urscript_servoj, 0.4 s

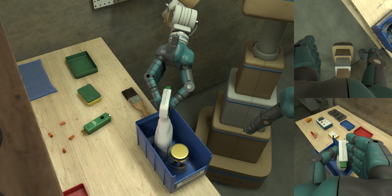R joints 15 33 111 -158 64 -75, 660 -355 260, 86 2 -51, 3 -100 2, 17, tips 0 -24 179, 43 19 183, 14 19 183, -14 19 183, -43 19 183. L joints 80 -4 26 12 -100 114, 682 -8 240, 0 0 -100, 1 -100 0, 156, tips 0 97 180, 43 -93 183, 14 -93 183, -14 -93 183, -43 -93 183. Torso joints 689. Camera 1216 -249 865, -66 -19 -73, -28 96 0
servoj([0.2535, 0.5701, 1.9443, -2.7538, 1.1140, -1.3133]) # right
rq_move(227) # right
set_thumb([0.000, -0.024, 0.179]) # right
set_index([0.043, 0.019, 0.183]) # right
set_middle([0.014, 0.019, 0.183]) # right
set_ring([-0.014, 0.019, 0.183]) # right
set_little([-0.043, 0.019, 0.183]) # right
servoj([1.3908, -0.0757, 0.4609, 0.2145, -1.7403, 1.9937]) # left
rq_move(0) # left
set_thumb([0.000, 0.097, 0.180]) # left
set_index([0.043, -0.093, 0.183]) # left
set_middle([0.014, -0.093, 0.183]) # left
set_ring([-0.014, -0.093, 0.183]) # left
set_little([-0.043, -0.093, 0.183]) # left
set_torso([0.689])

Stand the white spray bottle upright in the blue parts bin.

servoj([0.2584, 0.5776, 1.9507, -2.7486, 1.1308, -1.3052]) # right
rq_move(251) # right
set_thumb([0.000, -0.002, 0.170]) # right
set_index([0.043, 0.009, 0.179]) # right
set_middle([0.014, 0.006, 0.178]) # right
set_ring([-0.014, 0.006, 0.178]) # right
set_little([-0.043, 0.009, 0.179]) # right
servoj([1.3972, -0.0759, 0.4493, 0.2167, -1.7344, 1.9935]) # left
